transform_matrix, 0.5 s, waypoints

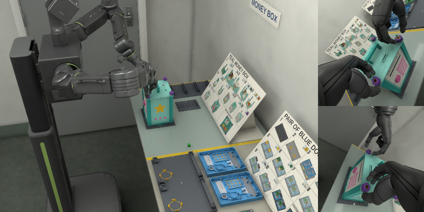R 414 -73 198, -1 -2 -100, 38 93 -3, 27, tips 12 19 104, 20 59 105, 5 59 105, -8 34 54, -18 33 48. L 412 67 199, -2 1 -100, -90 43 2, 28, tips 13 -19 105, 20 -60 106, 5 -60 105, -8 -34 54, -18 -33 49. Base. Camera 198 -1426 1092, 16 80 -58, 98 -21 -2
right matrix: -0.926 0.377 -0.008 0.414 0.377 0.926 -0.024 -0.073 -0.002 -0.025 -1.000 0.198; gripper: 0.027; thumb: 0.012 0.019 0.104; index: 0.020 0.059 0.105; middle: 0.005 0.059 0.105; ring: -0.008 0.034 0.054; little: -0.018 0.033 0.048
left matrix: -0.425 -0.905 -0.015 0.412 -0.905 0.425 0.007 0.067 0.000 0.017 -1.000 0.199; gripper: 0.028; thumb: 0.013 -0.019 0.105; index: 0.020 -0.060 0.106; middle: 0.005 -0.060 0.105; ring: -0.008 -0.034 0.054; little: -0.018 -0.033 0.049
base: 0.000 0.000 0.000

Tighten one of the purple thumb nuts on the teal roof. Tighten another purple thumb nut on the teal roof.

right matrix: -0.985 -0.173 -0.004 0.415 -0.173 0.985 0.001 -0.073 0.004 0.002 -1.000 0.187; gripper: 0.019; thumb: 0.012 0.024 0.104; index: 0.020 0.056 0.105; middle: 0.006 0.056 0.105; ring: -0.008 0.034 0.055; little: -0.018 0.033 0.049
left matrix: 0.139 -0.990 -0.001 0.413 -0.990 -0.139 0.005 0.065 -0.005 0.000 -1.000 0.188; gripper: 0.017; thumb: 0.013 -0.024 0.105; index: 0.020 -0.054 0.106; middle: 0.005 -0.055 0.105; ring: -0.008 -0.034 0.055; little: -0.017 -0.033 0.050
